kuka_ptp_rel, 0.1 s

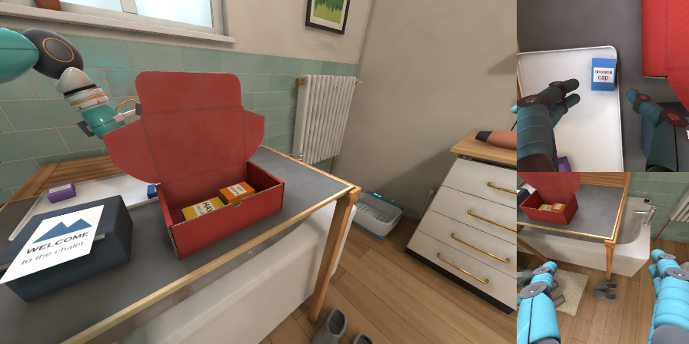R joints 22 62 19 94 100 -84 44, 482 -397 236, 45 63 -63, 82 -58 0, 126, tips 0 -75 146, 12 74 147, -12 74 147. L joints 56 59 -34 80 80 -82 54, 559 317 98, 15 -26 -95, -86 -52 0, 65, tips 0 42 145, 12 -40 147, -12 -40 147. Torso joints 470. Base. Head 4 27. Camera 199 7 280, 89 6 -46, 7 -100 0

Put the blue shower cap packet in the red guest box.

L: PTP_REL {A1 0.16, A2 -1.38, A3 -0.66, A4 -1.05, A5 -0.93, A6 0.76, A7 -0.03}
L: GRIP(62.6)
L: SET_thumb({thumb_x 0.0, thumb_y -2.8, thumb_z 0.0})
L: SET_index({index_x 0.0, index_y 2.3, index_z 0.0})
L: SET_middle({middle_x 0.0, middle_y 2.3, middle_z 0.0})
